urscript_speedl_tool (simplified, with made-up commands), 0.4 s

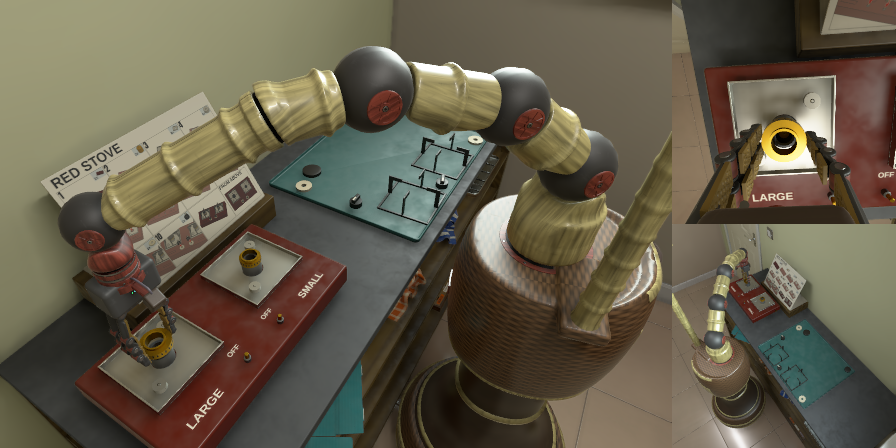R -335 680 454, 0 100 0, 54 0 84, 56. Base. Camera 816, -1 67 74, 100 2 0

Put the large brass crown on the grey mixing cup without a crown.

speedl(in_tool([0.000, 0.000, 0.023, 0.00, 0.00, 0.00]), a=5)
rq_move(161)
set_base([0.000, 0.000, 0.000])
